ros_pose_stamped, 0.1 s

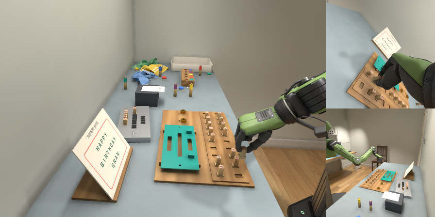R 460 -572 113, -24 -18 -95, 32 -94 9, 1, tips 15 35 124, 16 58 125, 7 44 65, -10 41 57. Base. Camera 1044 -604 482, -85 -31 -42, -35 94 3
pose: {position: {x: 0.4604, y: -0.5724, z: 0.1134}, orientation: {x: 0.976, y: 0.155, z: -0.135, w: 0.069}}
gripper: {position: 0.0006}
thumb: {thumb_x: 0.0149, thumb_y: 0.0352, thumb_z: 0.1242}
index: {index_x: 0.0158, index_y: 0.0579, index_z: 0.1254}
middle: {middle_x: 0.0069, middle_y: 0.0438, middle_z: 0.0646}
ring: {ring_x: -0.0098, ring_y: 0.0412, ring_z: 0.0575}
base: {forward: 0.0000, left: 0.0000, turn_left: 0.000}

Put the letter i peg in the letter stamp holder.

pose: {position: {x: 0.4627, y: -0.5719, z: 0.1532}, orientation: {x: 0.974, y: 0.166, z: -0.127, w: 0.082}}
gripper: {position: 0.0000}
thumb: {thumb_x: 0.0161, thumb_y: 0.0487, thumb_z: 0.1191}
index: {index_x: 0.0178, index_y: 0.0438, index_z: 0.1203}
middle: {middle_x: 0.0068, middle_y: 0.0448, middle_z: 0.0629}
ring: {ring_x: -0.0098, ring_y: 0.0421, ring_z: 0.0556}
